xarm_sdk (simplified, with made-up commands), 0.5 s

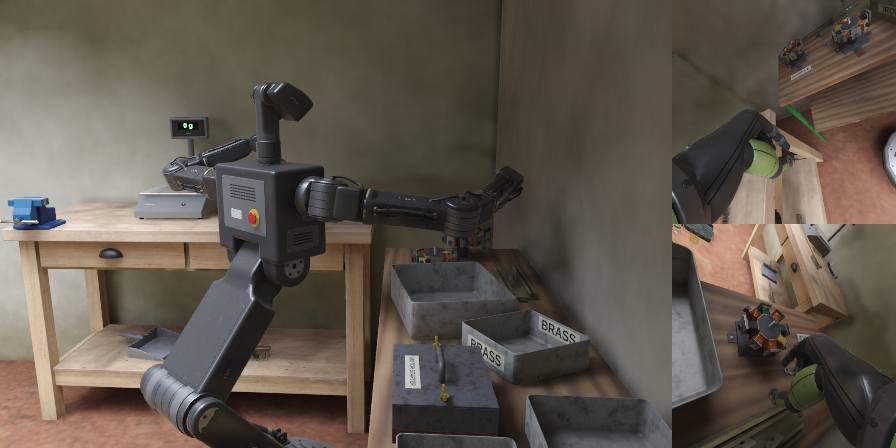R 531 -312 132, 12 0 -99, -4 100 0, 26, tips 15 18 124, 15 75 125, 6 44 75, -10 40 66, -22 39 59. L 335 310 221, 1 -1 -100, -87 50 -1, 0, tips 15 -36 124, 16 -58 125, 6 -43 75, -10 -40 66, -21 -39 59. Base. Camera -909 -1302 562, 65 73 -21, 74 -67 -2
right.set_servo_cartesian([530.6, -312.5, 131.6, -179.9, 6.9, -177.7])
right.set_gripper_position(228)
right.move_thumb(15.0, 18.4, 124.5)
right.move_index(15.3, 74.6, 125.1)
right.move_middle(6.1, 43.7, 74.8)
right.move_ring(-10.1, 40.1, 66.5)
right.move_little(-21.6, 39.1, 59.4)
left.set_servo_cartesian([335.0, 309.6, 221.4, -179.6, -0.1, -119.8])
left.set_gripper_position(0)
left.move_thumb(15.1, -35.9, 124.4)
left.move_index(15.8, -57.6, 125.3)
left.move_middle(6.2, -43.4, 74.7)
left.move_ring(-9.8, -40.4, 65.8)
left.move_little(-21.0, -38.9, 59.4)
base.move(0.0, 0.0, 0.0)

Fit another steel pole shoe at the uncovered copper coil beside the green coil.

right.set_servo_cartesian([587.1, -351.2, 117.4, -180.1, 11.2, -198.6])
right.set_gripper_position(227)
right.move_thumb(15.4, 18.4, 124.3)
right.move_index(15.2, 74.6, 125.1)
right.move_middle(6.0, 43.6, 74.8)
right.move_ring(-9.7, 39.5, 66.0)
right.move_little(-21.3, 38.8, 60.2)
left.set_servo_cartesian([335.1, 309.6, 221.4, -179.6, -0.1, -119.8])
left.move_thumb(14.9, -35.9, 124.4)
left.move_index(15.5, -58.5, 126.0)
left.move_middle(5.7, -43.9, 74.4)
left.move_ring(-9.9, -40.1, 66.4)
left.move_little(-21.2, -39.1, 59.1)
